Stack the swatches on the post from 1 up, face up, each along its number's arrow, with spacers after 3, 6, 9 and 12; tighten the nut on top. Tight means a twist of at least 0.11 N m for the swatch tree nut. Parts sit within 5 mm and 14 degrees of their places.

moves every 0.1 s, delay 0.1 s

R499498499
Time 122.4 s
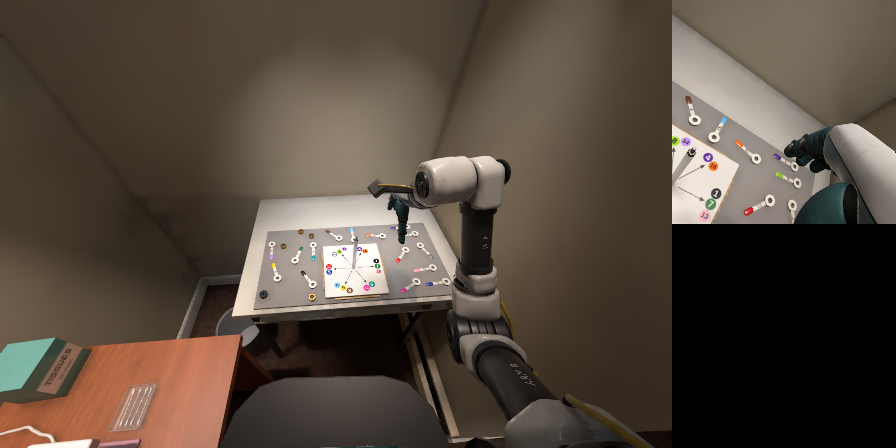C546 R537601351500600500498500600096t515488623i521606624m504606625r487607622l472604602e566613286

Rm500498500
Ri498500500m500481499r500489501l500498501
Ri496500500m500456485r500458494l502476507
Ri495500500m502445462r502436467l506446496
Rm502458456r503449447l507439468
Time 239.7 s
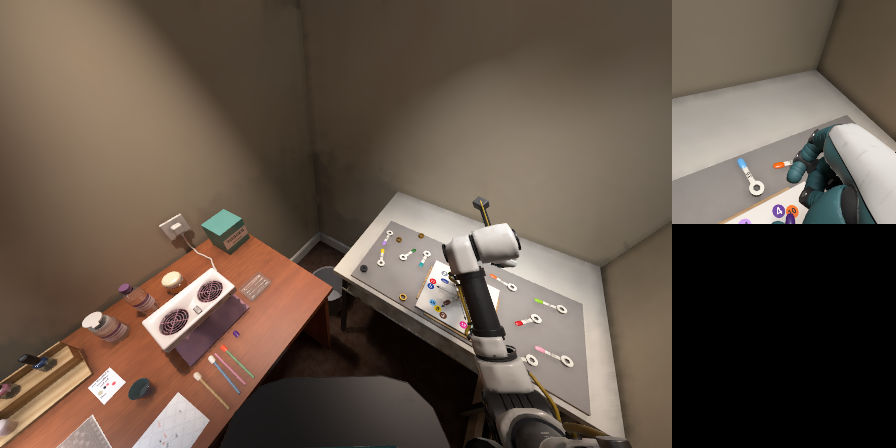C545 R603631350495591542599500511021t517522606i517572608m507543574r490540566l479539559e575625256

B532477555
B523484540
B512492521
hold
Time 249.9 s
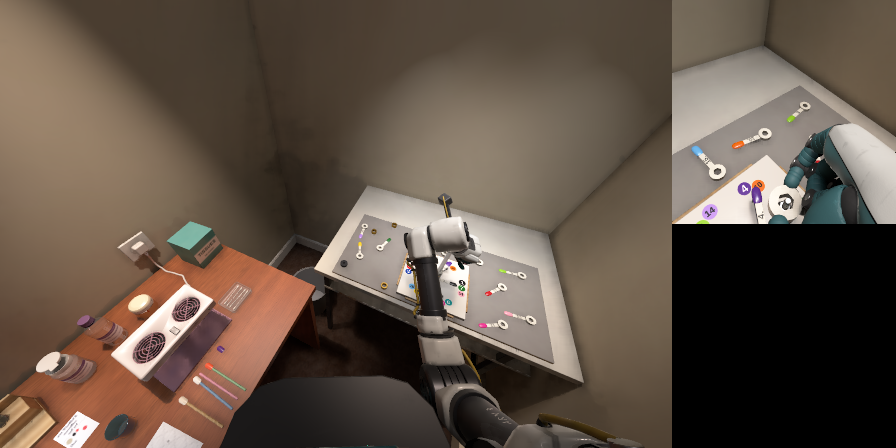C546 R587637356497591540600503501013t517526607i517565608m507544567r490541560l479541554e551628265

R499519499
R499526500
R499535500
R499540500
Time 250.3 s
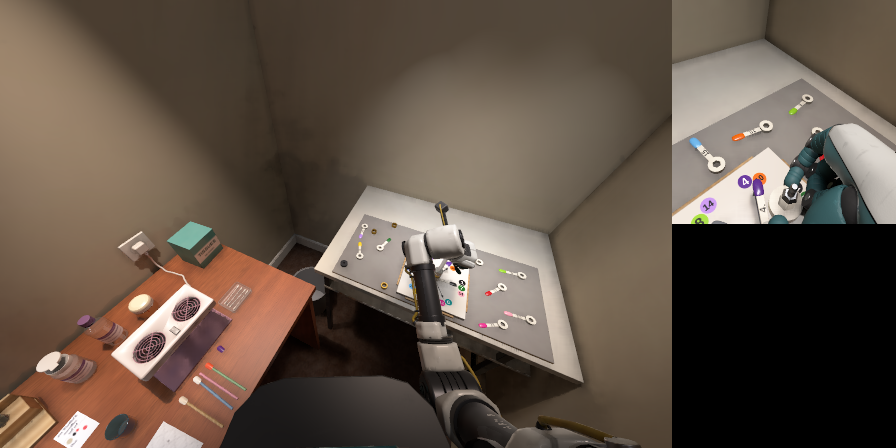C546 R587643357497591540600502501013t517526607i517565608m507544567r490541560l479541554e551630263

R499540499
R499535500
R499526499
R499518499i500498499m500500501
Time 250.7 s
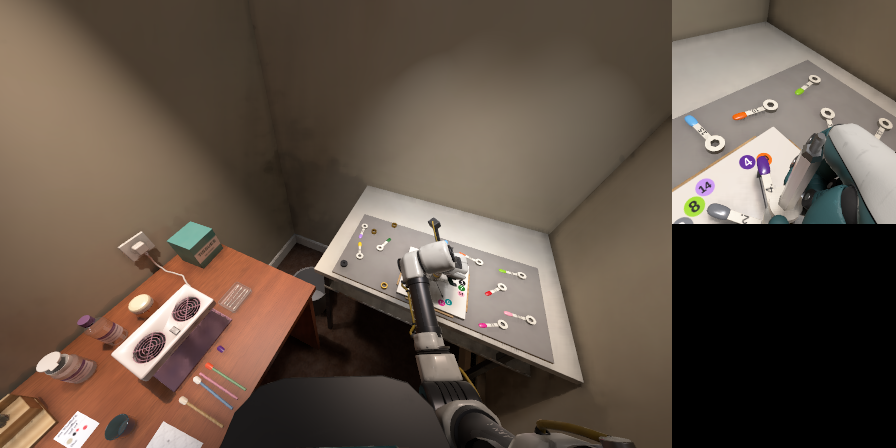C546 R587660357497591540600502501013t517526607i517565608m507544567r490541560l479541554e550631259

R499509500i500499500m500500501
R499504500t500499500i500501500m500500499
Rt500496501i500503500m500500499
Rt499494500i499505500
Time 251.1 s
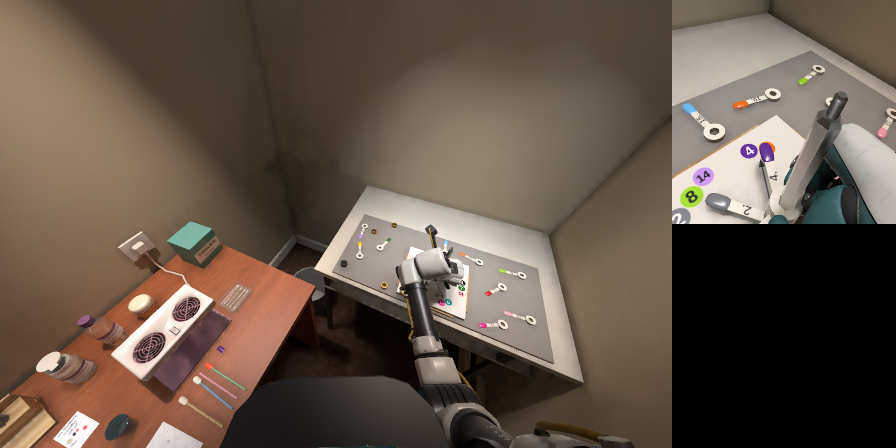C546 R587665357497591541600502501014t517526607i517566608m507544568r490541560l479541554e550631258

Rt499494500i499506500m500500503r500500502l500500502
Rt499499499m500500505r500499504l500500503
Ri500502499m500500506r500499504
R499494497t500502499i500497499r500500504l500499504
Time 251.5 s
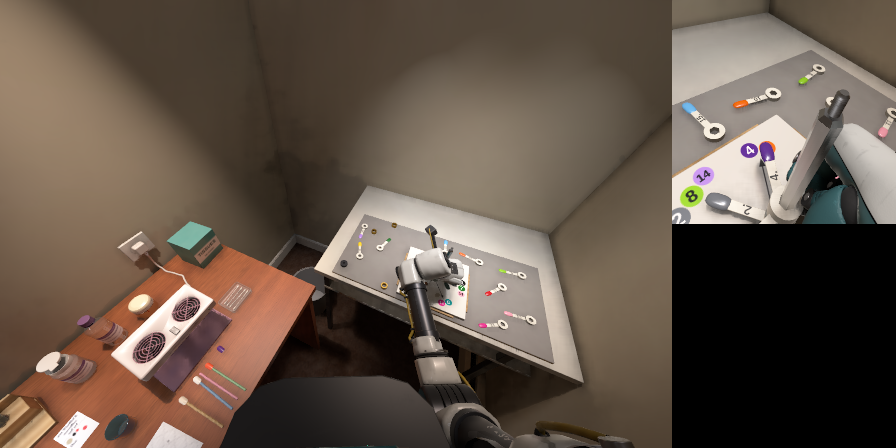C546 R587665357497591540600503501023t516520607i517572608m507543570r490541562l478541556e550631258

R499487494t501504499i501494498m499500500r499500500l501499501
R499480487501500499500t500501500i500499500m500500501r500500501l500499502
R499474478501500498500t500504500i500498500m500500499r500500499l500500499
R495472472499497501500t500499500i500500501m500500502r500500501l500500501
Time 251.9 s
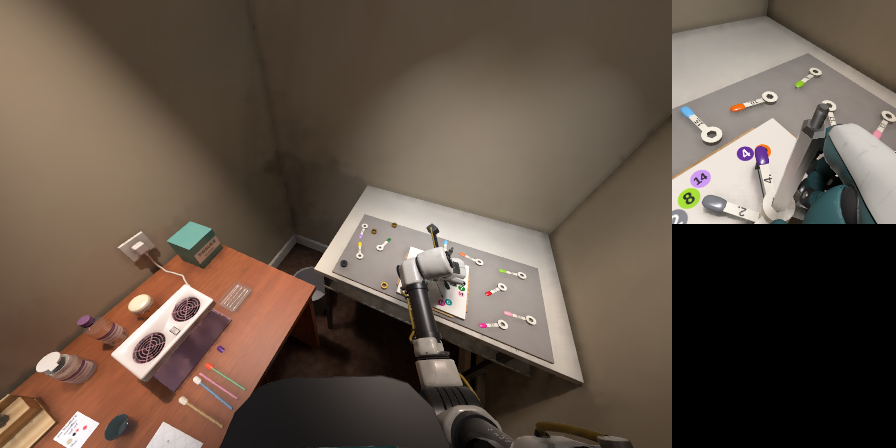C546 R587662355497591541600502501017t517523606i517568607m506543572r490540565l479540558e550632256

R487474473495493506500t500502499i500497499m500500499r500500499l501500499
R477479478492490511500t501500500i500501500m500500501r500500501l500500501
R469482484490488513500m500500501
R464485489490487513500
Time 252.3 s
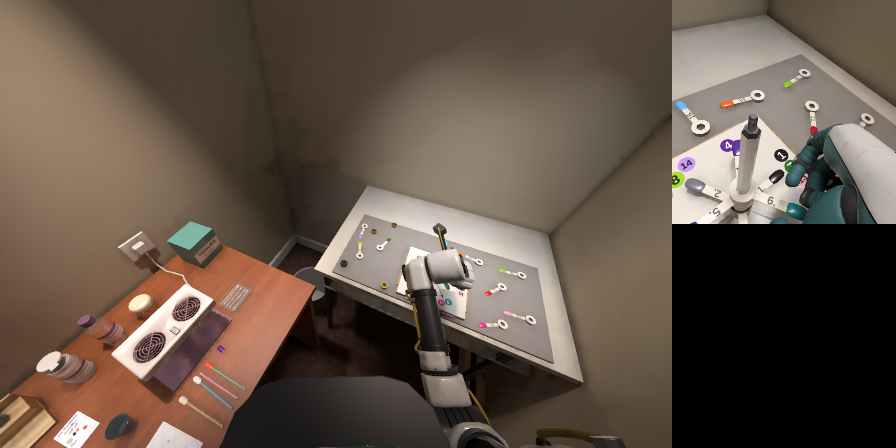C546 R583652345489593536599508508015t517525606i517567607m506543573r490540565l479539558e551633250

R460486495491485513500
R460489502491484513500
R461492510492484512500
R463497520494483510500
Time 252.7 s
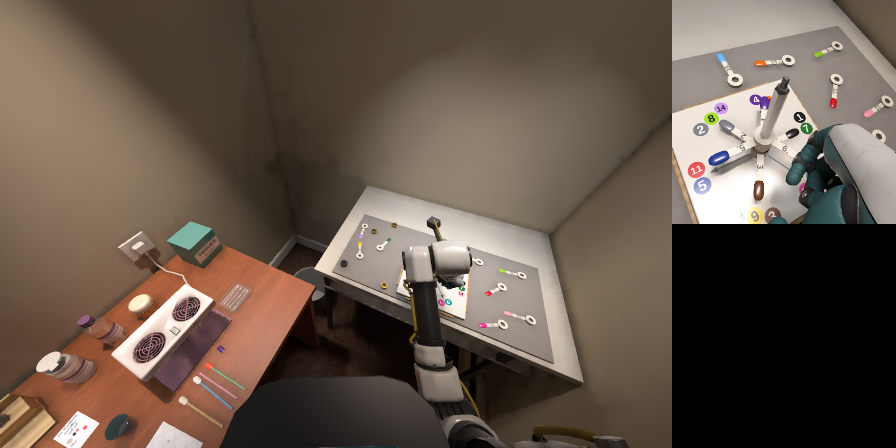C546 R568648341468592521593527524017t517525606i517569607m506543574r490540566l478540559e547632254

R463503529497481508500
R465509536501480505500
R467514541504480503500
R469519543507480501500
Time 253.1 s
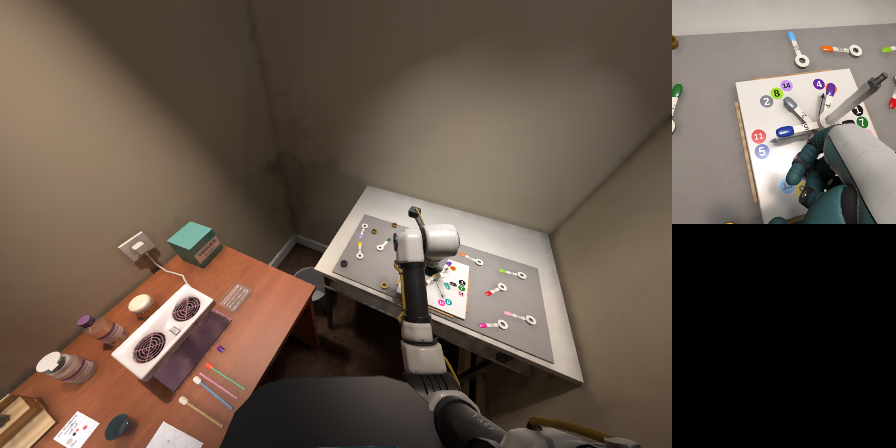C546 R554649351455589507582538543017t517525606i517569607m506543574r490540566l478540559e541629264

R469522544508480500500
R471523543510482499500
R471524543511482498500
R471525542512483497500
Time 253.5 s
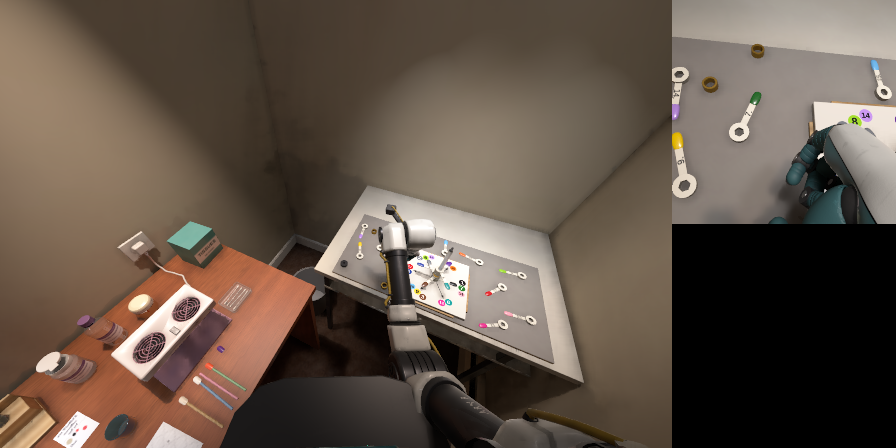C546 R542657367453588502567534566017t517525606i517569607m506543574r490540566l478540559e536626272

R470525541513483496500
R469524539513483496500
R468523536513484496500
R469521531513486496500
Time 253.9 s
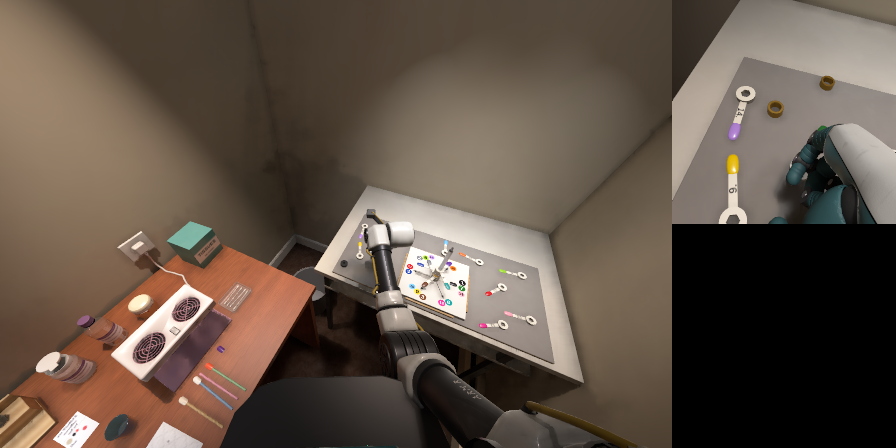C546 R531667383456590505550520584017t517525606i517569607m506543574r490540566l478540559e533621279

R471518525513488496500
R477513518511490496500
R483509512508493497500
R489505506505496498500
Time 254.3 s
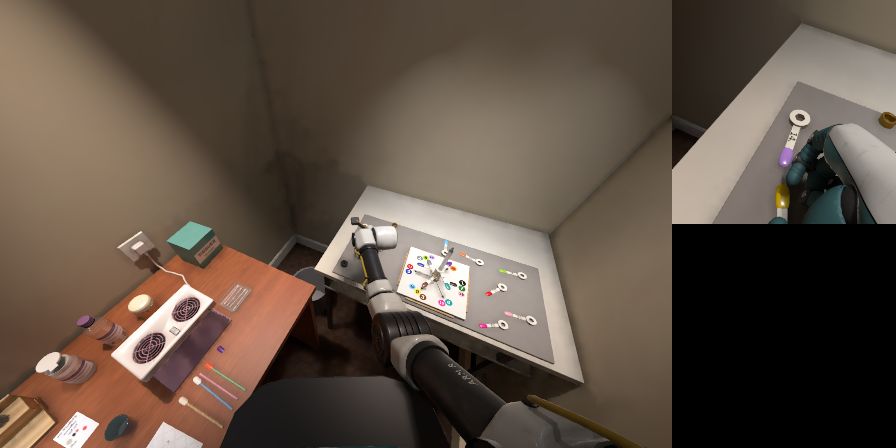C546 R521675393459591510535505594017t517525606i517569607m506543574r490540566l478540559e529615286

hold
R498499500
hold
hold
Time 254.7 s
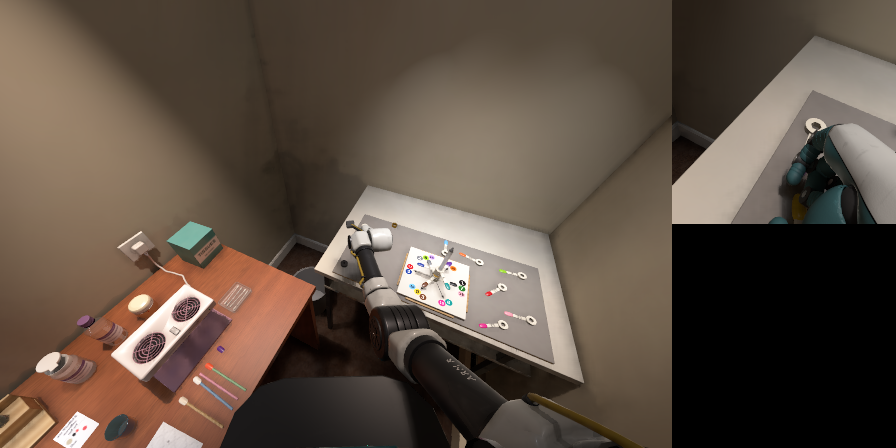C546 R518676395460591513532501595017t517525606i517569607m506543574r490540566l478540559e529613288

hold
B505498496
B514495491
B524490484
B531487479
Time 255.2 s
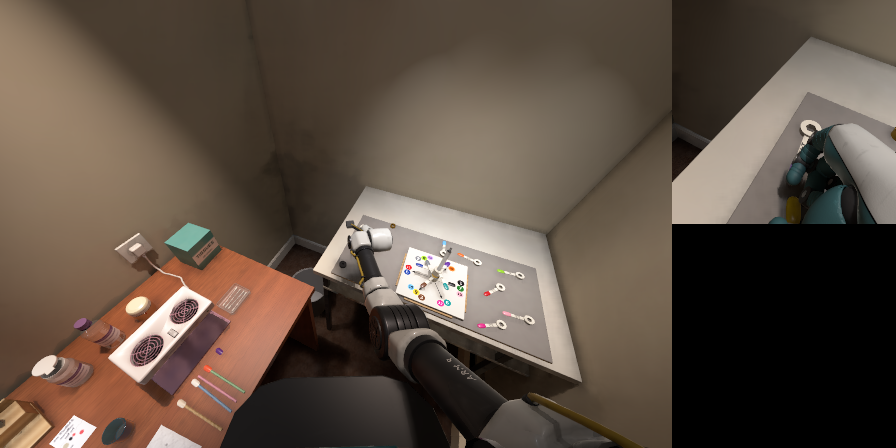C545 R518676396460591513532500595017t517525606i517569607m506543574r490540566l478540559e529613290

B538484474
R501501502 B541483472
B543482470
B541482471
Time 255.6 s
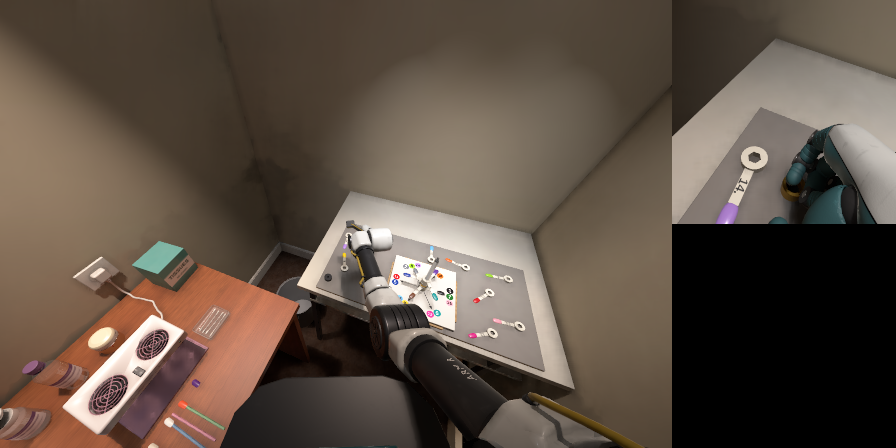C546 R518676396460591513532500595017t517525606i517569607m506543574r490540566l478540559e529613288

B536484475
B530487480
B522491485
B512496492
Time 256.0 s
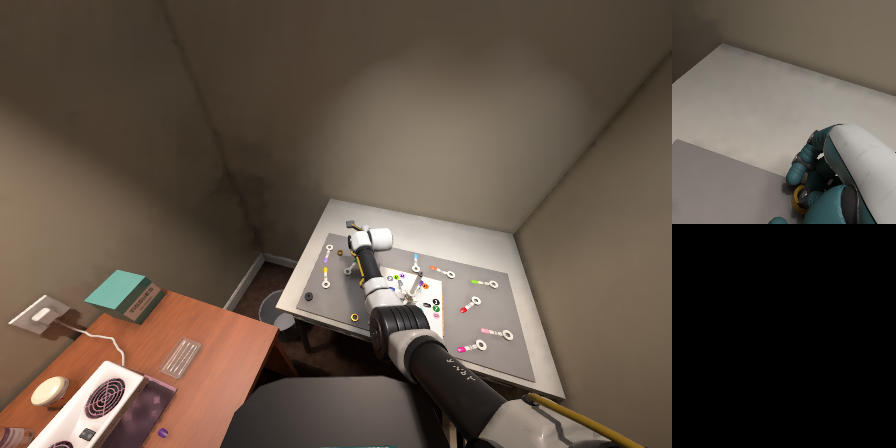C546 R518676395460591513532501595017t517525606i517569607m506543574r490540566l478540559e528613287

hold
hold
hold
hold
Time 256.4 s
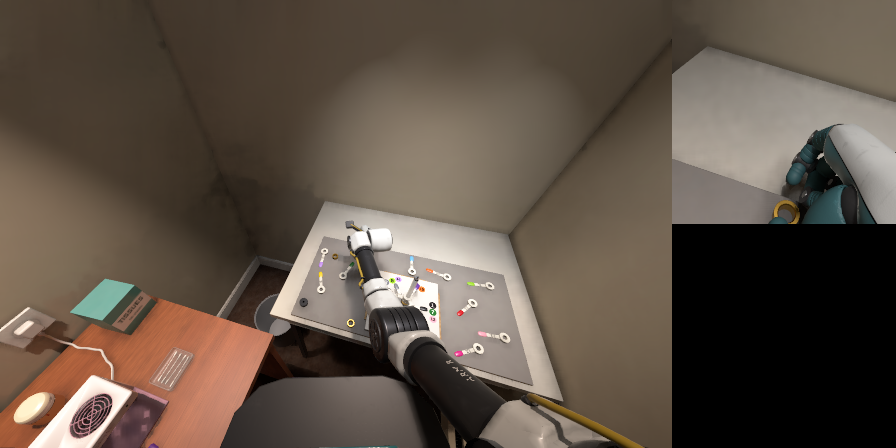C546 R518676395460591513532500595017t517525606i517569607m506543574r490540566l478540559e528614287

hold
hold
hold
hold
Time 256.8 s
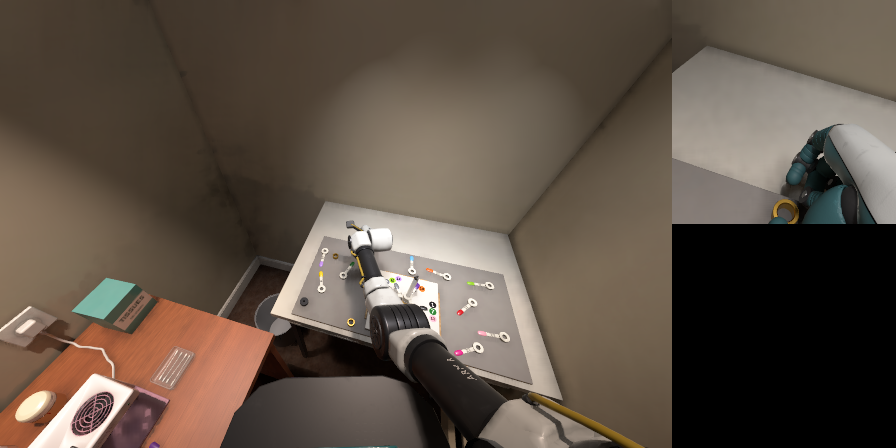C546 R518677395460591513532501595017t517525606i517569607m506543574r490540566l478540559e529613288

hold
hold
hold
R501503498
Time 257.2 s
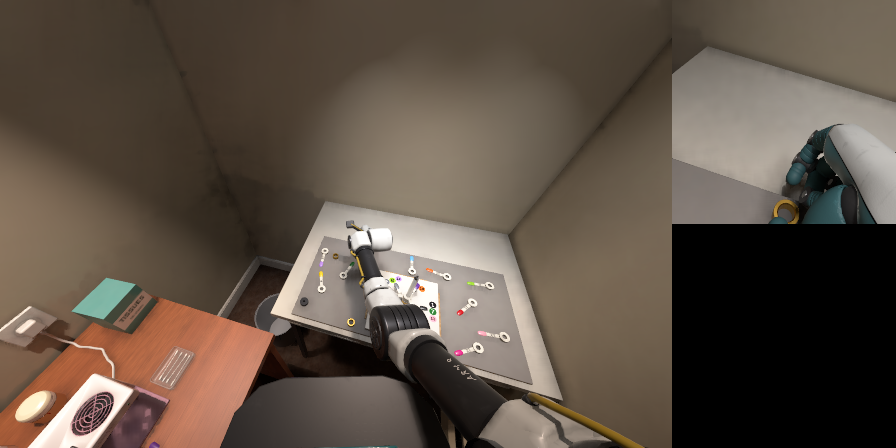C546 R518676395460591513532501595017t517525606i517569607m506543574r490540566l478540559e529613288

R502507496501500500500
R502510496
R500510497t500505500i500496500
R499507499
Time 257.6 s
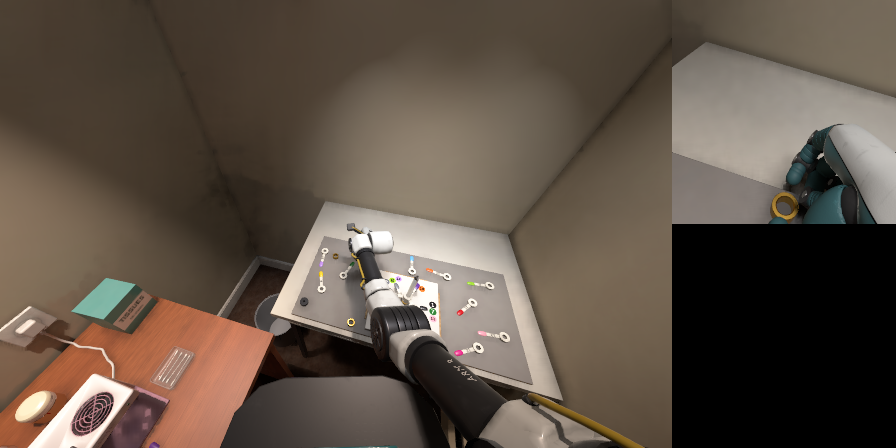C546 R519679395460591513532500595017t517525606i517569607m506543574r490540566l478540559e529614288

R499503499i500495500
Ri500495500
R499499499t500501500
Rt500499500i500500501
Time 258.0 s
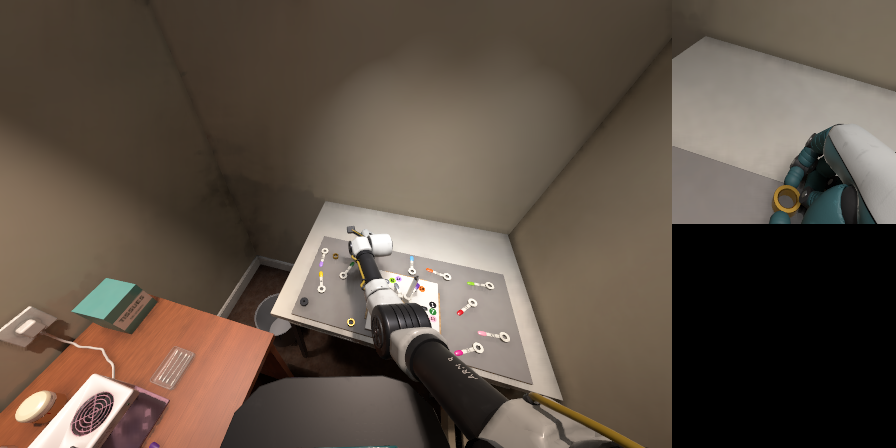C546 R519681394460591514532500595010t517529606i518564608m506543574r490540566l478540559e529613288

Ri500499499m500500499r500500499
Rt500502499i500497498m500500497r500500497l501500497
Rt500502499i501497498
Rt500503499i500497499m500500497r500500497
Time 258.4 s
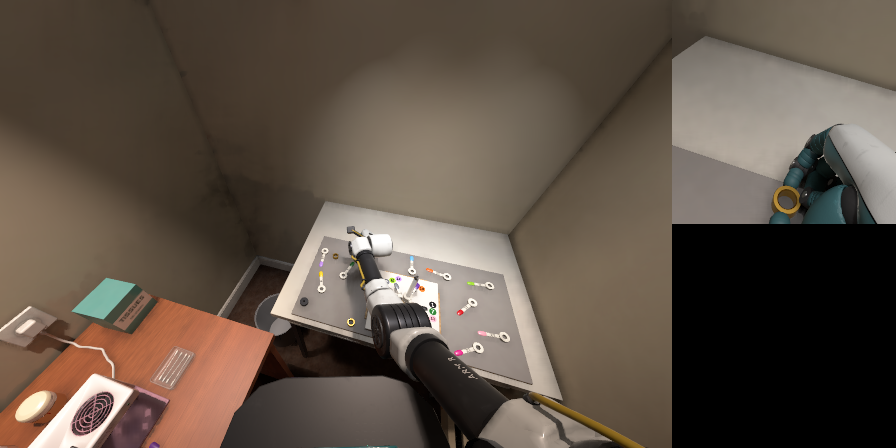C546 R519682395460591514532500595010t517529606i518563607m506543573r490540565l478540559e529613289

R499496499i500496499m500500497r500500497l500500498
R499492499m500500497l500500498
R500486499m500500497r500500497l500500498
R500480499t500502499m500500497r500501498l500501498
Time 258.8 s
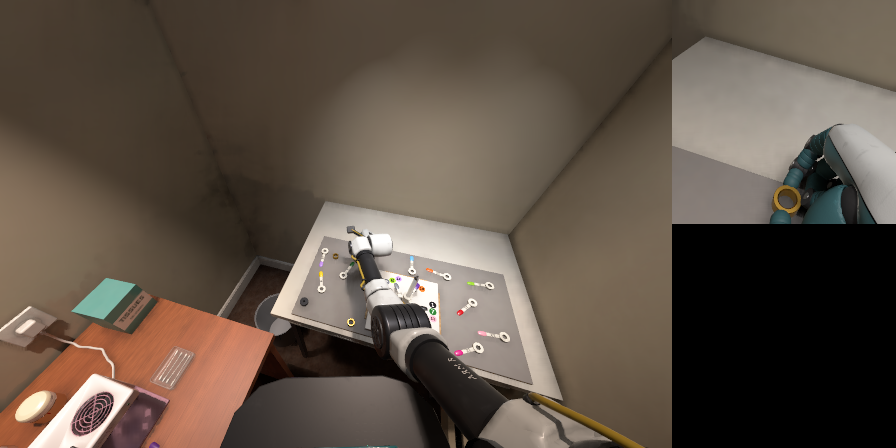C546 R519681394460591514532500595008t517530606i518563608m506543569r490540561l479540555e529613288

R503473496500498501500
R508464491499494502500i501495498m500501498r500501499l500501499
R516458483499491502500r499501499l500501499
R521454474499488502500m500501499
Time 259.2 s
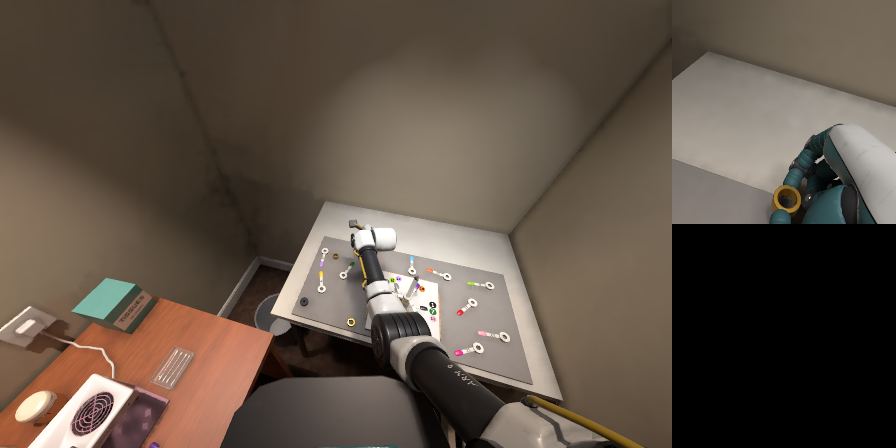C546 R520672393459590512529500596008t518530606i518563608m506544566r490541559l478541553e530616284

R523456466500487502500
R524456462500486502500m500500499r500501499
R525459459500487502500
R525460458500487502500
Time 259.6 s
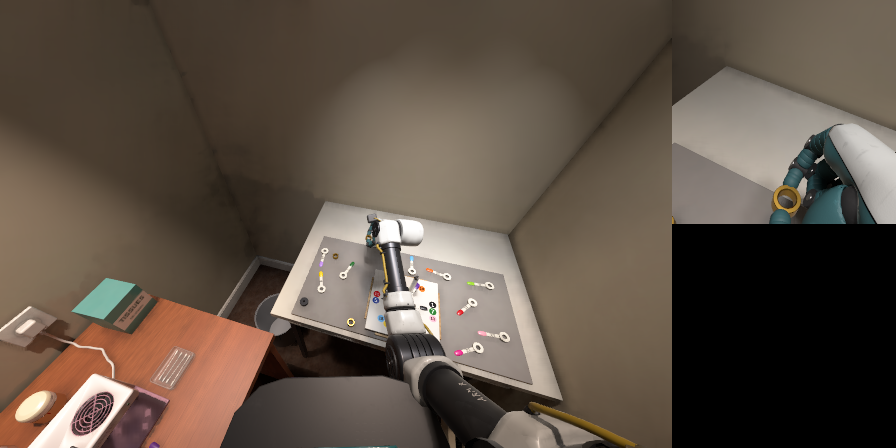C546 R528655382455589506514501599008t518530606i518563608m506545565r490542558l478541553e538623276

R525461456500488501500
R524462456500488501500
R524463455500488500500
R523465453500487500500
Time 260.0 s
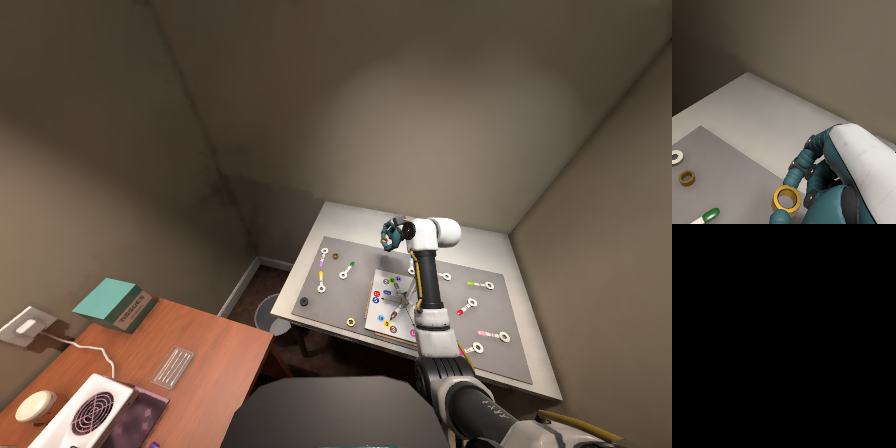C546 R538641366454589500499500600008t518530606i518563608m506544564r490542558l478541553e552627268

R523467451500486499500
R522472450499486498500
R520481450499486498500
R517493453499486498500
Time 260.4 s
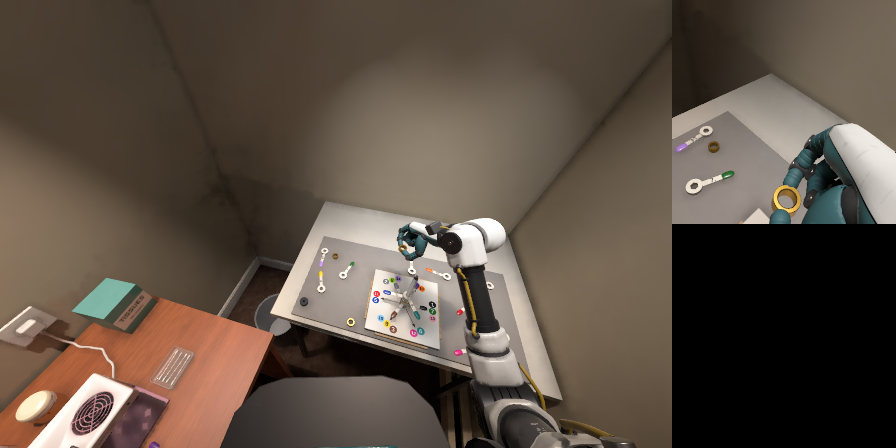C546 R547629348456590493482499598008t518530606i518563608m506544564r490542558l478541553e576625257

R512505462500487499500
R508513474500490499500
R504513486500494500500
hold
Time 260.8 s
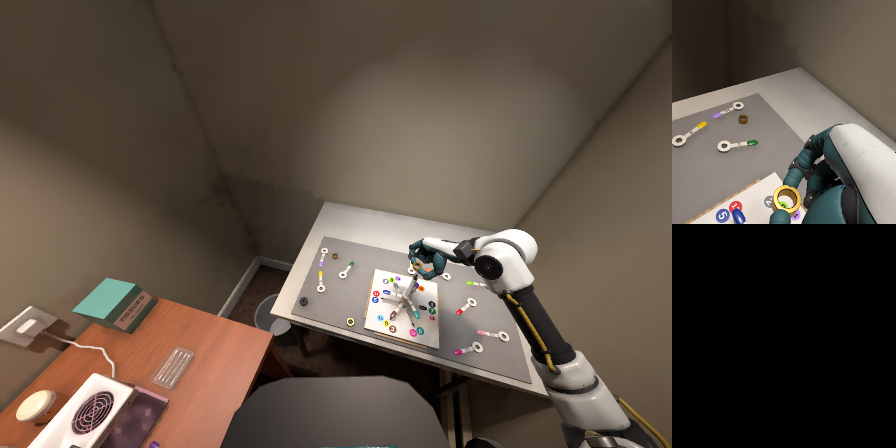C545 R552630333461591486466500594008t518530606i518563608m506544564r490542558l478541553e599613244

hold
hold
hold
R499499500
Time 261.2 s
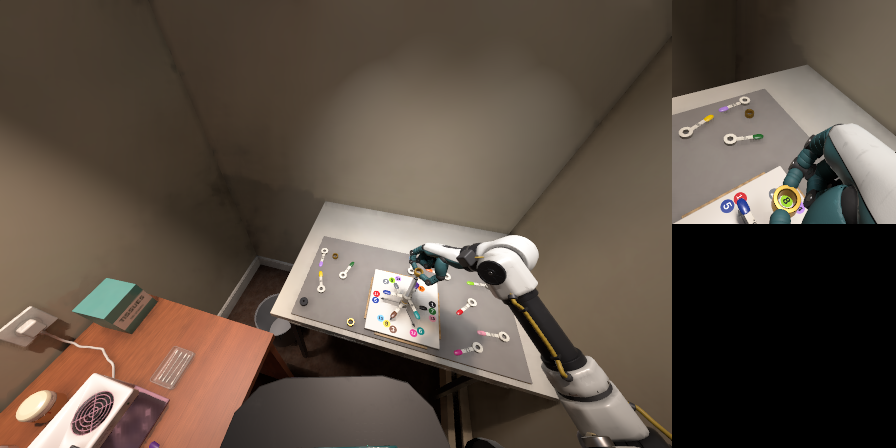C546 R553632331461591485464500593008t518530606i518563608m506544564r490542558l478541553e601611242

hold
R498500500
R498500501
hold
hold
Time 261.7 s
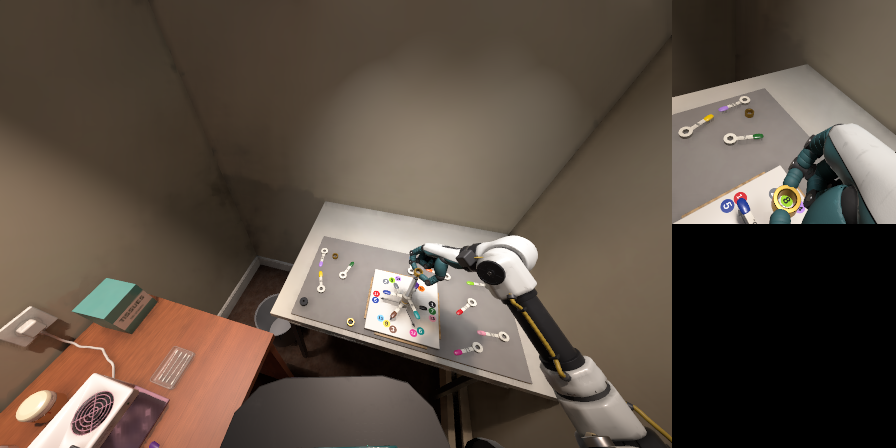C546 R553632332460591485464500593008t518530606i518563608m506544564r490542558l478541553e600612242

hold
R498505499
R498511499
R499514499
R499512499
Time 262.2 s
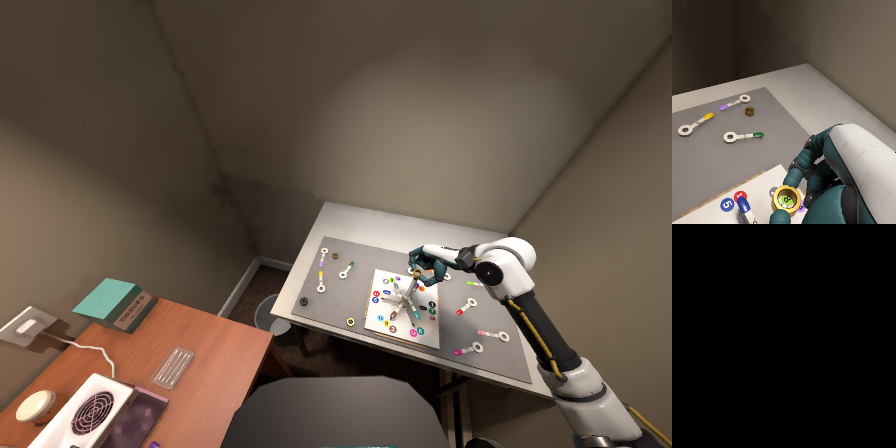C546 R553634331460591485464500593008t518530606i518563608m506544564r490542558l478541553e599613241

R499511499
R498511500
R499516500
R499524500
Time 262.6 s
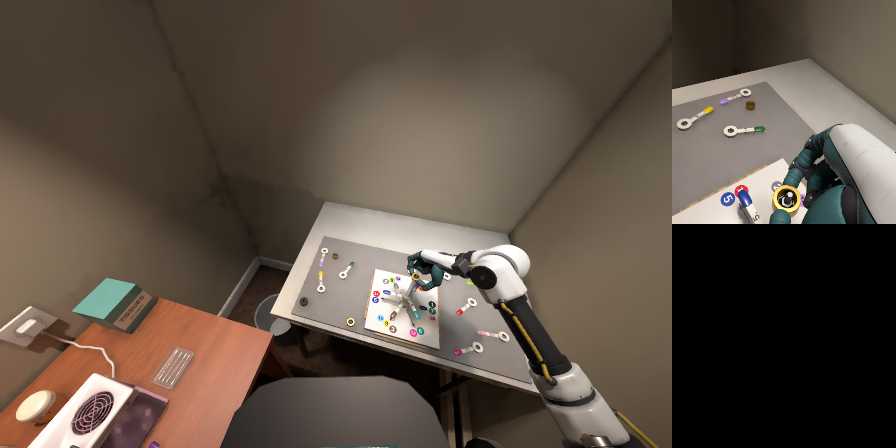C546 R553639331460591485464500593008t518531606i518563608m506544564r490542558l478541553e596616240

R499533500
R498538500
R499538500500500500500
R499533500
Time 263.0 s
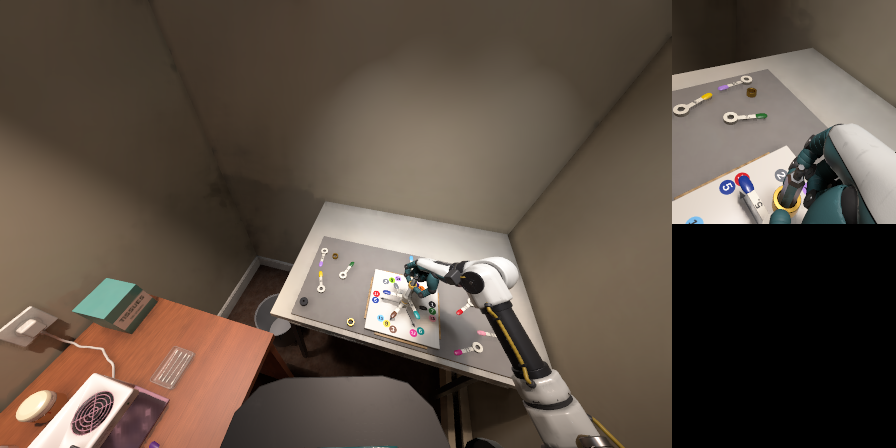C546 R553651331460590484464500593008t518531606i518563608m506544564r490542558l478541553e589621238

R499525500
R499518500i500496499
R499509500t500501500i500499500
R499504500t500499500i500501500
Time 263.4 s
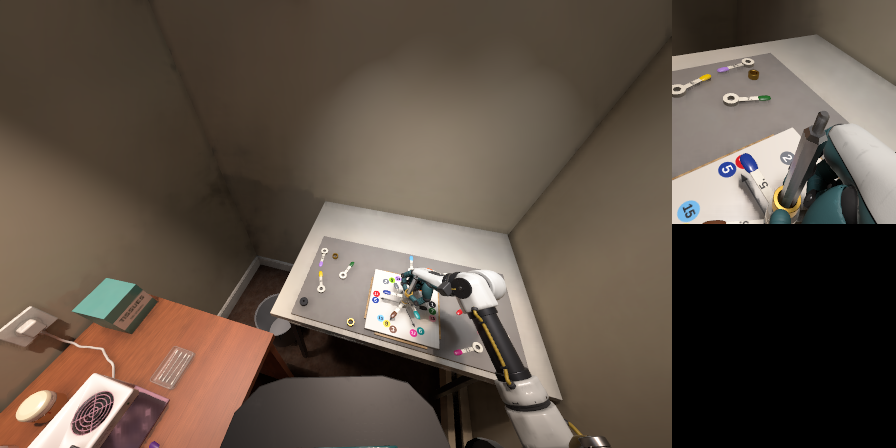C546 R553662331460590484464500593008t518531606i518563608m506544564r490542558l478541553e583624237

Rt500496500i500503499
Rt500494500i500505500
R499499500t499491500i499509499m500499504r500498503l500500502
Rt499494500i499506500m500500506r500498504l501497503
